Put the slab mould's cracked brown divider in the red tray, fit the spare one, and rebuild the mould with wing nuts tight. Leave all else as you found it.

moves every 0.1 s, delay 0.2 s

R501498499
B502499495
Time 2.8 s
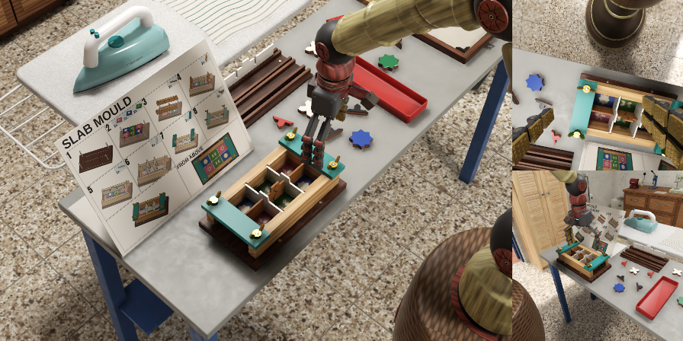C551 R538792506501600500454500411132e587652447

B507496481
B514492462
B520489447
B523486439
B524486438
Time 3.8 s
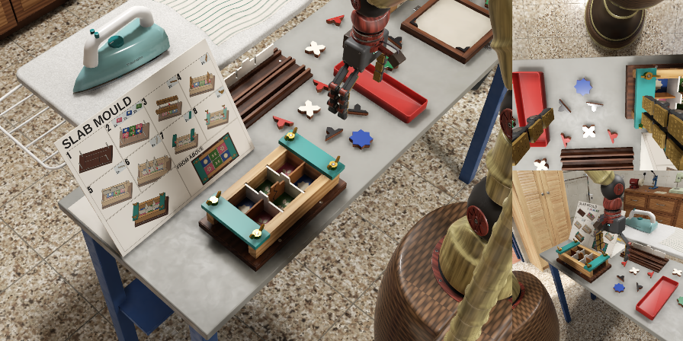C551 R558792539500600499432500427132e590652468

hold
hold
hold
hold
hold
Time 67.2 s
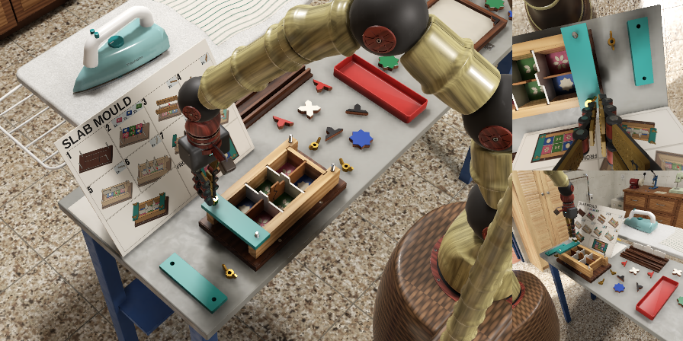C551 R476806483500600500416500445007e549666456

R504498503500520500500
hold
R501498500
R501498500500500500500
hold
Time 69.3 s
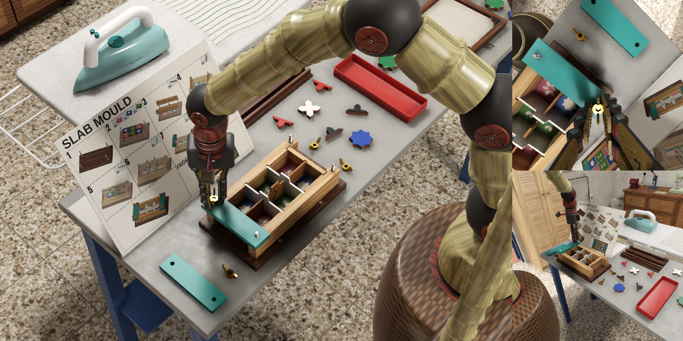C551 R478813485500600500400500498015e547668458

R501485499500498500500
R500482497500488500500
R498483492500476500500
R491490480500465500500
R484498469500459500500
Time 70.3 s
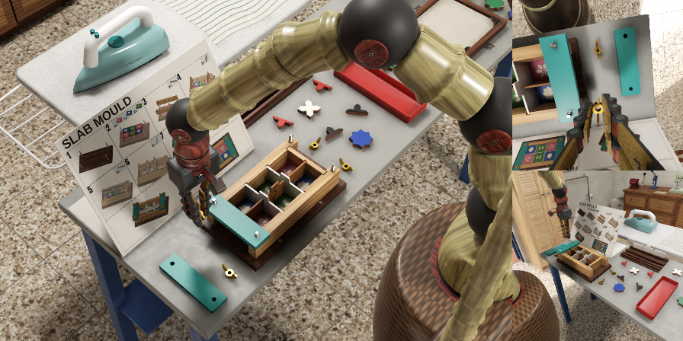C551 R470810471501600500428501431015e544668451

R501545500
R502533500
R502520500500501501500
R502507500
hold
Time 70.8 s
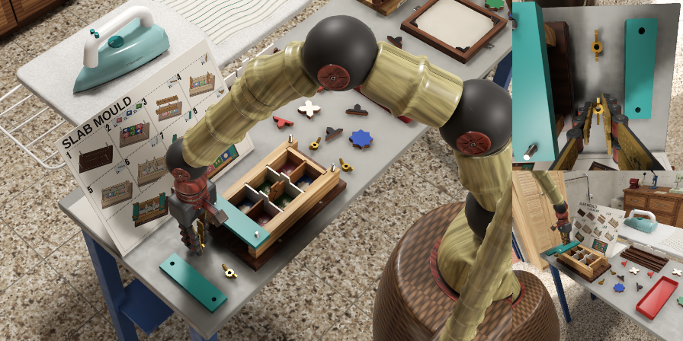C551 R469833469501600500433501426015e533681453

hold
hold
R501499501500500500517
hold
hold
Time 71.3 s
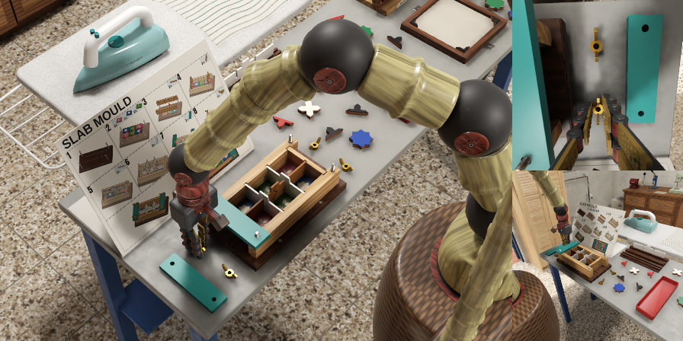C551 R470835469500600500433500426015e532682453

hold
R501500500
hold
R501498500
R501488500
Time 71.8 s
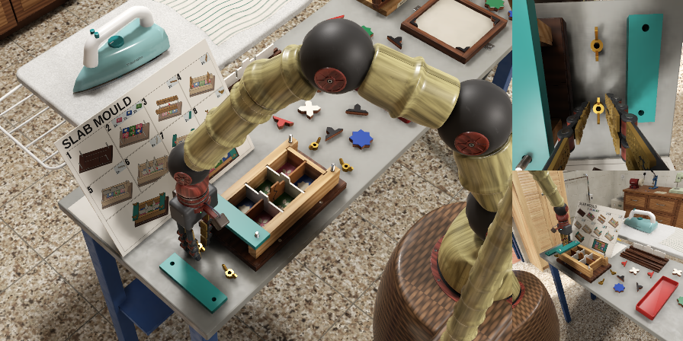C551 R470835469500600500433500426031e532682453

R501474500
R502456500
R503446499
R502446500
R503455501499500500528
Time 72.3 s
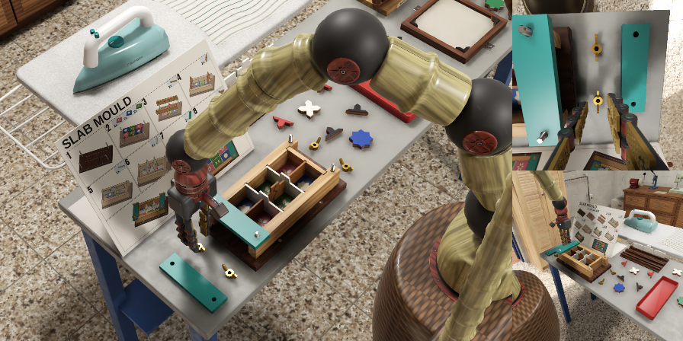C551 R470823469500600500433500426032e536676452

R512471503
R522483506
R537494510
R545499512
R539504510
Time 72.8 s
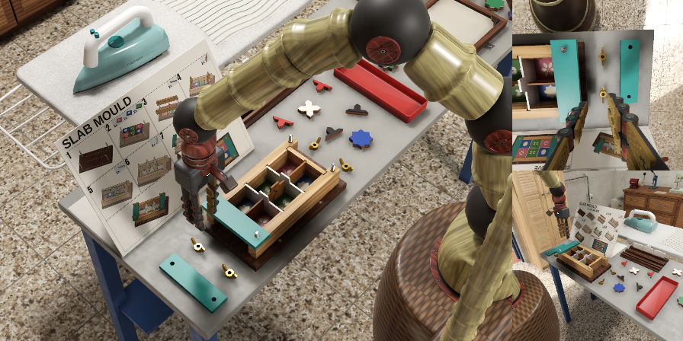C551 R476806471499600500433499426036e549665450

R526507507
R512506503
R504501501501500499500
hold
R502498500
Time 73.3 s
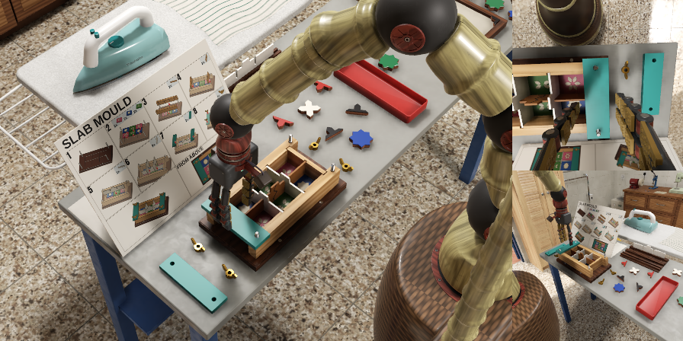C551 R490809475499600499433499426060e556662452

hold
hold
R502507500
R502515500
R502519500
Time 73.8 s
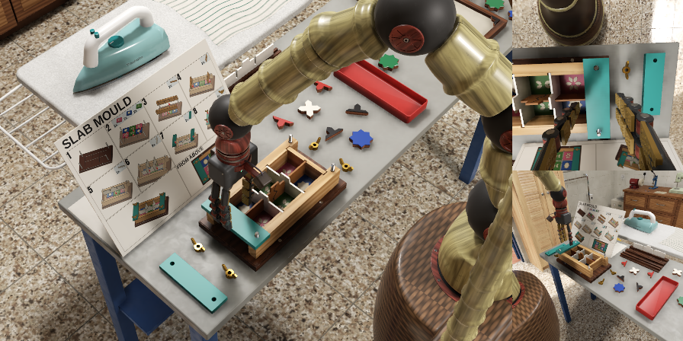C551 R490809475500600500433500426060e556662451

R501515501500501500460
R502508500500501500460
R502501500500500501460
hold
hold
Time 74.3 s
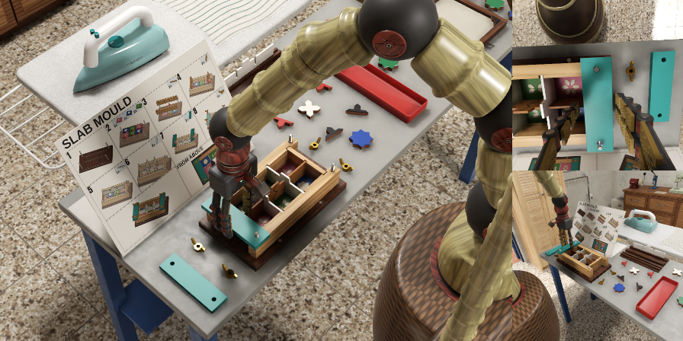C551 R490817475501600500432500427060e552666453

R501498500500500500460
R501498500500500500460
R501498500500500500490
R501499500500500500490
R501499500500500500490
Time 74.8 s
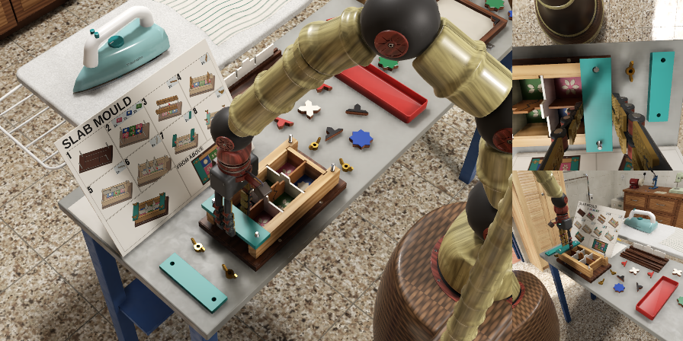C551 R490817475500600500432500426045e552665453

R502497500
R502491500
R501484500
R501480501
R502479500
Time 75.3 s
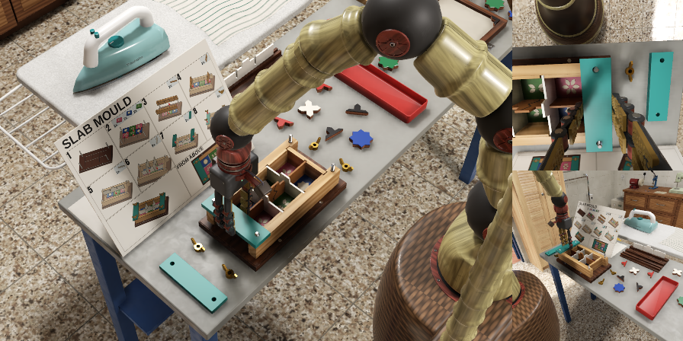C551 R490815475500600500432500426045e553665453

R499479497
R495481491
R485488480
R475495468
R467500458
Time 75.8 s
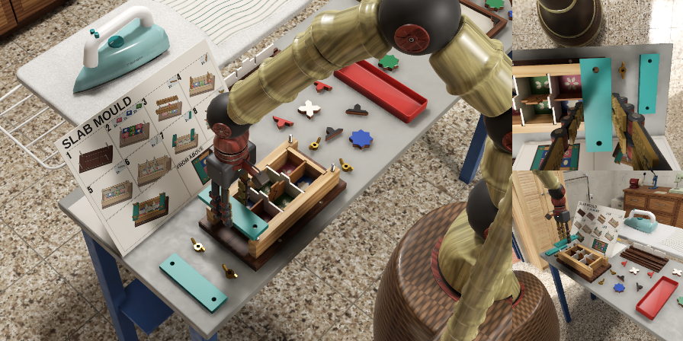C551 R487805471500600500432500426045e557660449

R464503454
R469506459
R476513468
R485526481
R493538490
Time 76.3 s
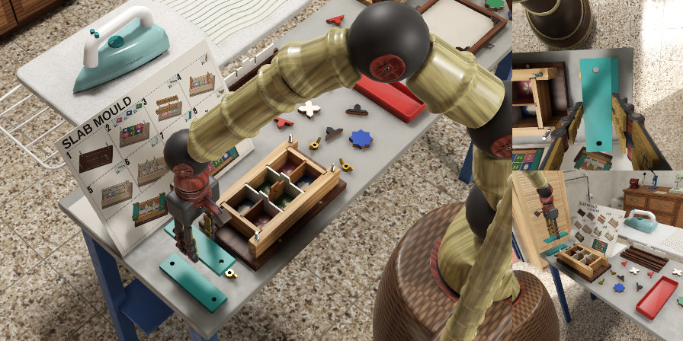C551 R471808452501600501432501426045e547665442

R499544497
R501542500
R502531501
R502519501
R502507501
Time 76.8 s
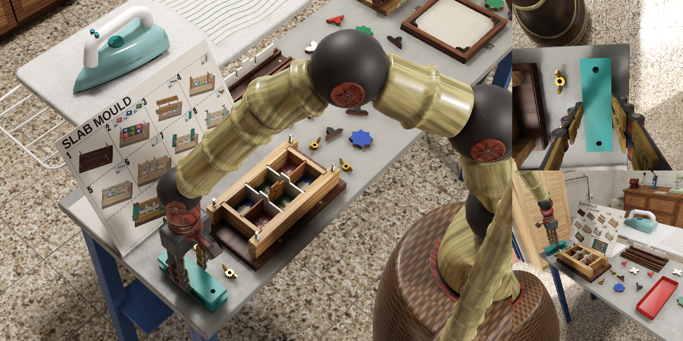C551 R468828448501600500432500426045e535676441

R502501500
hold
hold
hold
hold
R502500501
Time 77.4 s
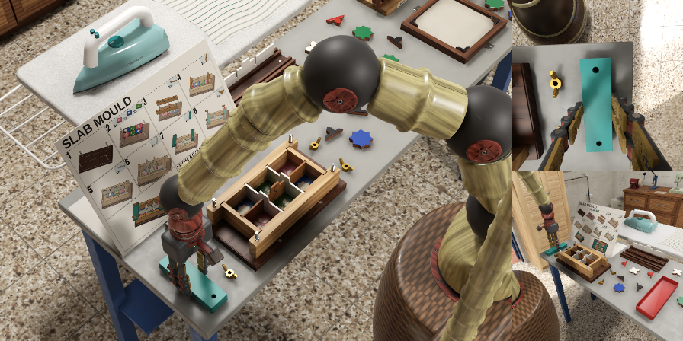C551 R468831448500600500432500427045e532679441

hold
hold
hold
R501498500
hold
hold
hold
R502498500500500500513
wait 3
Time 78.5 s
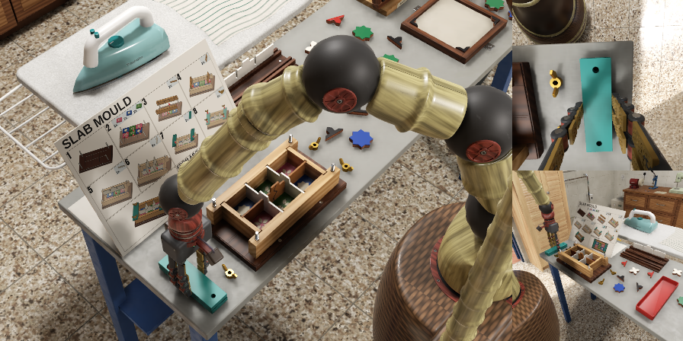C551 R468831448500600500432500426045e532679441

hold
hold
hold
R501489500
R502477500
